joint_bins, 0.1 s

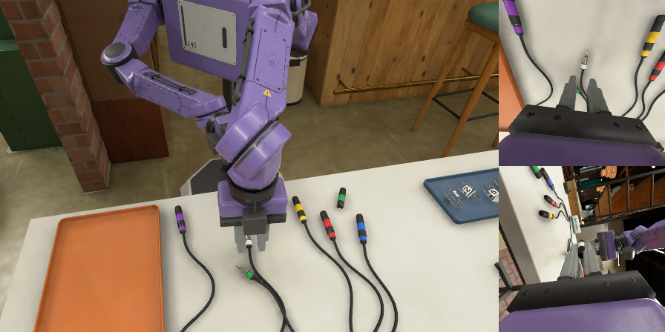R joints 72 -15 91 72 -27 33 -7, 479 371 74, 52 86 0, 0 0 100, 13. L joints 128 11 -22 54 37 -89 39, 608 451 49, -1 0 -100, -62 79 0, 23. Torso joints 604. Camera 898 625 524, -63 -39 -67, -54 84 1

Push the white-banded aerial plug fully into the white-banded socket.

128 128 128 128 128 128 128 0 126 128 128 130 127 132 124 52 128
